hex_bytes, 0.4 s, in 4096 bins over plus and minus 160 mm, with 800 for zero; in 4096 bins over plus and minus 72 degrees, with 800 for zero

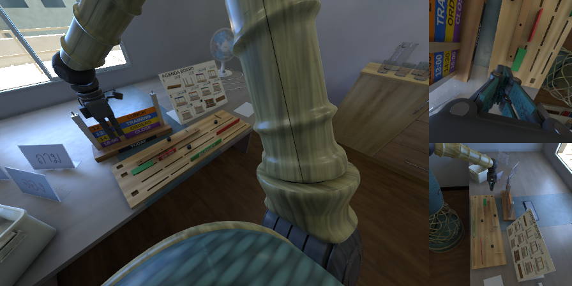R -384 357 427, 0 100 0, 65 0 -76, 0. Camera 545, 0 69 72, 100 0 0

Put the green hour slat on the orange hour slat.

7FF7FA7FE800800800C03
